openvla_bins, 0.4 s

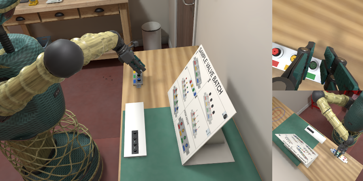R 22 -124 1248, 61 57 55, 10 63 -77, 23. Base. Camera 766, -10 -77 -64

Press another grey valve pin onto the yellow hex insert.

124 151 76 129 133 132 52 128 128 128
